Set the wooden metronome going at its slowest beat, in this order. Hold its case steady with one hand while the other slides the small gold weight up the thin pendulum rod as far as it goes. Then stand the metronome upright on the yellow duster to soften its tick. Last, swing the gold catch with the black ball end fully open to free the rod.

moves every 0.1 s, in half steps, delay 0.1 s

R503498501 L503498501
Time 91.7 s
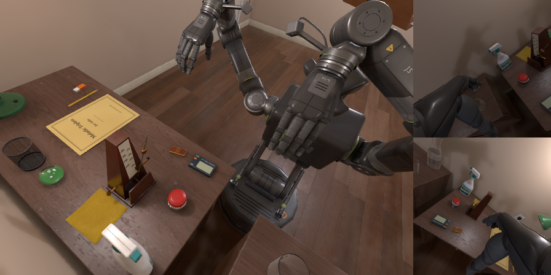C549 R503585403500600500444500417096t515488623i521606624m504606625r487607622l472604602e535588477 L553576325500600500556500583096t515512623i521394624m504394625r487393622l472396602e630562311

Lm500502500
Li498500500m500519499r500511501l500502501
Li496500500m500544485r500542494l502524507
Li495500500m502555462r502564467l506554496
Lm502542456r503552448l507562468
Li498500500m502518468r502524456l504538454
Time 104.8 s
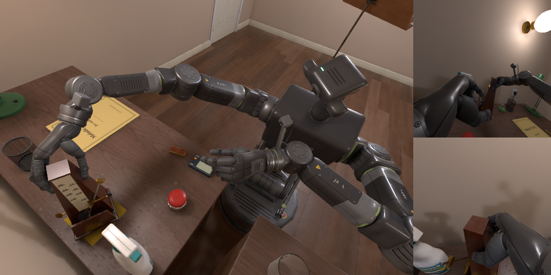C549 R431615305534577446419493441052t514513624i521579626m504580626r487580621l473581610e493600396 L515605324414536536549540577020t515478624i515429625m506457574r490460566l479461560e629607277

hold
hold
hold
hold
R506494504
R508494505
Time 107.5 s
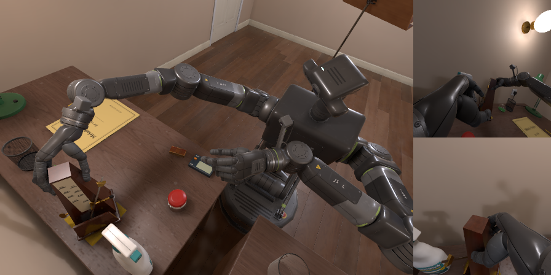C549 R432618305534577445418495442052t516513624i521579626m504580626r487579622l472580610e492600397 L515605324414536536549541577020t515478624i515429625m506457574r490460566l479461560e629607277

R505500502t500499500i500501500m500501500r500501500l500501500
Rt500499500i500502500m500502500r500502500l500502500
R504498500t500499500i500502500m500502500r500503500l500503500
R504496500t500498500i500503500m500503500r500503500l500503500
R502496506500502500500t500493499i500507500m500507500r500507500l501505500
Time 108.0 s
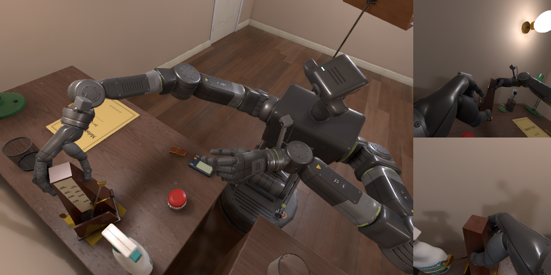C549 R432618305534576445418495442058t516510625i521582626m504582626r487582622l472582610e492600398 L515605324414536536549541577020t515478624i515429625m506457574r490460566l479461560e629607277

R499498513499506498500t500490500i500512500m500512500r500512500l501509498
R494500524499512496500t500487500i500515500m500515500r500515500l500512496
R489504534498518494500t500487500i500513500m500517500r500517499l500513495
R484508544497524493500t500488498i500508499m500513499r500510499l499511496
R485512551495530493500i500506498r500508500
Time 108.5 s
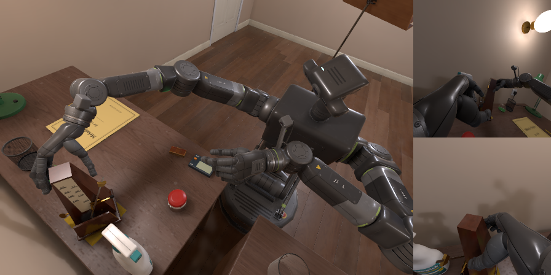C549 R430619309532575443414497448090t516495625i521599626m504599626r487599622l473596606e492600403 L515605324414536536549541577020t515478624i515429625m506457574r490460566l479461560e629607277

R490516547493536494500l499504498
R500522540492540496500
R507526531492540496500l500503498
R513528523491540499500
R515530518491540499500
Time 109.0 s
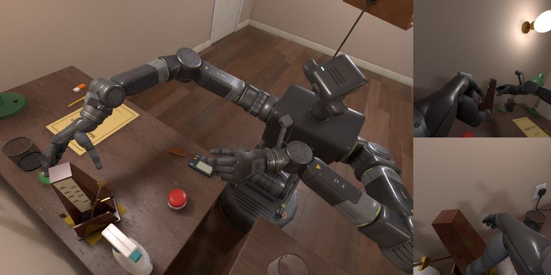C549 R427624319516571431403499476096t516488623i521605624m504607625r487607622l472604603e492597420 L515605324414536536549541577020t515478624i515429625m506457574r490460566l479461560e629607277

R519530516491540499500
R518528519491540499500l500500501e522458501
R518530519491540499500e511480500
R516532515491540499500l499500500
R516530509493540498500l500501500
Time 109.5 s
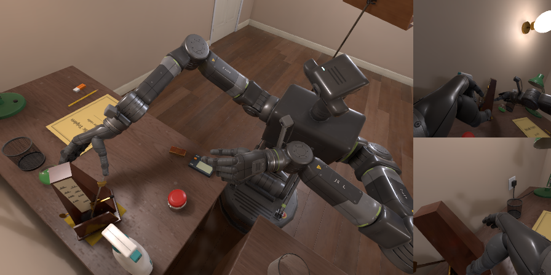C549 R429632323493566425400498508096t516488623i521605624m504607625r487607622l472604602e498587424 L515605324414536536549541577020t515478624i515429625m506457574r490460566l479461560e629607277

R518526497494536500500
R520524486496532500500
R519522478499526498500e493506452
R517518472502518499500e492510456
R514512475504512499500e489518464
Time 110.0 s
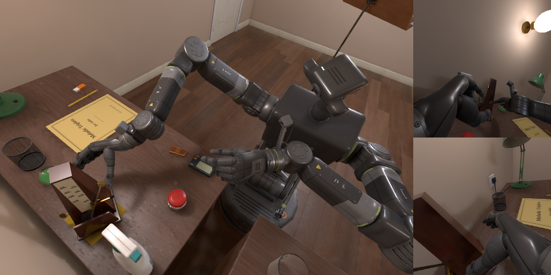C549 R432639322472563428407500536096t516488623i521605624m504607625r487607622l472604602e497587418 L515605324414536536549541577020t515478624i515429625m506457574r490460566l479461560e629607277

R510504486e493512481
Re497506491
hold
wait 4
R500496500
hold
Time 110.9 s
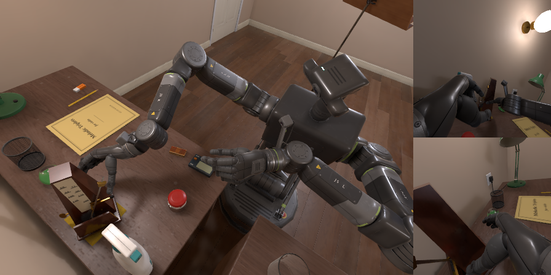C549 R434641318469564430409500541096t516488623i521605624m504607625r487607622l472605602e496589414 L515605324414536536549541577020t515478624i515429625m506457574r490460566l479461560e629607277

hold
hold
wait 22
R503496490500498500500
R504496483500496500500e495510487
R509496478500496500500e493514486
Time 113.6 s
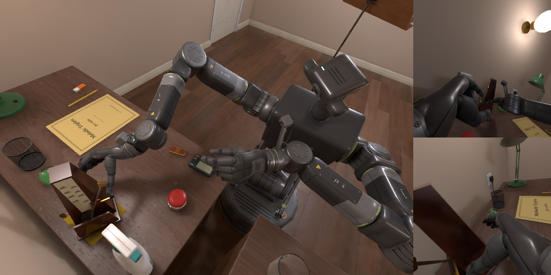C549 R433641317469564430409500540096t516488623i521605624m504607625r487607622l472605602e496589413 L515605324414536536549541577020t515478624i515429625m506457574r490460566l479461560e629607277

R509498479e494512485
R510494481e497506482
R510496481
R509496484
R508496488e497508491
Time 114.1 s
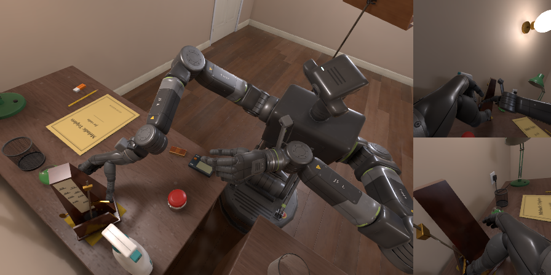C549 R435641312470564430408500539096t515488623i521605624m504607625r487607622l472605602e495591410 L515605324414536536549540577020t515478624i515429625m506457574r490460566l479461560e629607277

R506496493t500499500
hold
hold
Rt501499499
hold
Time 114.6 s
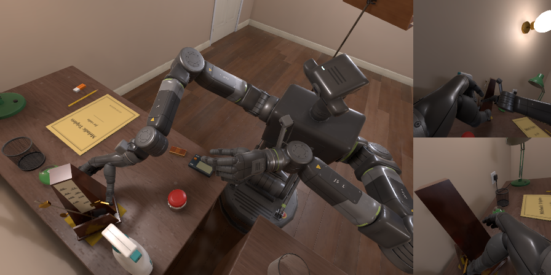C549 R435641311470564430408500539096t515489623i521605624m504607625r487607622l472605602e494592409 L515605324414536536549541577020t515478624i515429625m506457574r490460566l479461560e629607277

Rt501500499
Rt501501500
Rt502502501
Rt502504501
Rt502504501
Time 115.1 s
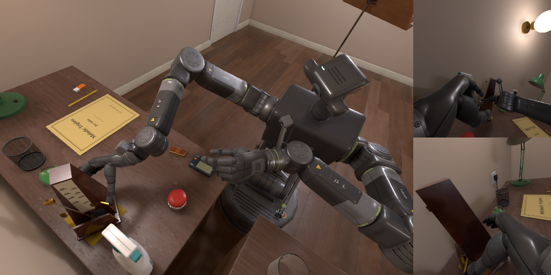C549 R436641311470564429408500539096t515489623i521605624m504607625r487607622l472605602e494592409 L515605324414536536549541577020t515478624i515429625m506457574r490460566l479461560e629607277

R502492512
R503486531
R505476558
R508466585500500500500t499496500
R515458599
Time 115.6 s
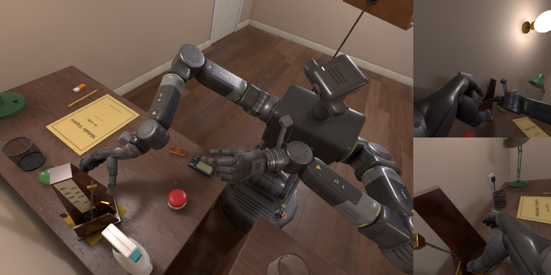C549 R436638318470564430408500539096t516493623i521605624m504607625r487607622l472605602e494592415 L515605324414536536549541577020t515478624i515429625m506457574r490460566l479461560e629607277

R523452602t499496499
R526456588
R523464568t500499500
R516476543
hold
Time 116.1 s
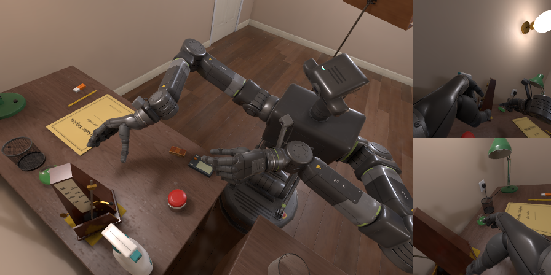C549 R440629339470564429408500539096t515488623i521605624m504607625r487607622l472605602e496598439 L515605324414536536549541577020t515478624i515429625m506457574r490460566l479461560e629607277

hold
R503498501
hold
hold
hold
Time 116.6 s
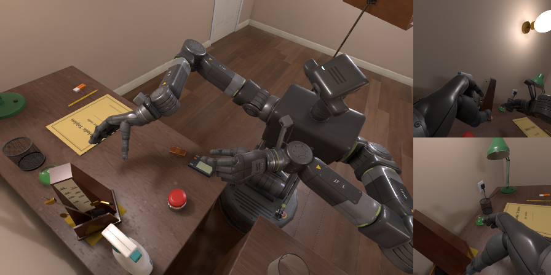C549 R441628341470564430408500539096t515488623i521605624m504607625r487607622l472605602e496599442 L515605324414536536549541577020t515478624i515429625m506457574r490460566l479461560e629607277

hold
hold
hold
hold
hold
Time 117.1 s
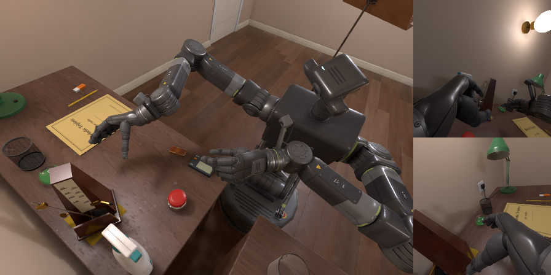C549 R441628341470564430408500539096t515488623i521605624m504607625r487607622l472605602e497599442 L515605324414536536549541577020t515478624i515429625m506457574r490460566l479461560e629607277

hold
hold
hold
hold
hold
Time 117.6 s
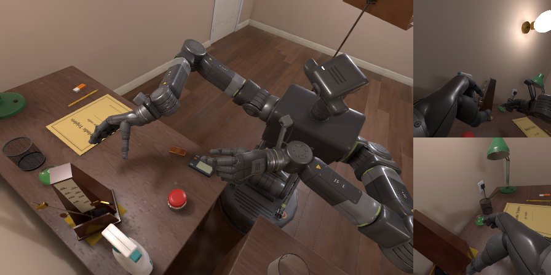C549 R441628341470564430408500539096t515488623i521605624m504607625r487607622l472605602e497599442 L515605324414536536549541577020t515478624i515429625m506457574r490460566l479461560e629607277

done
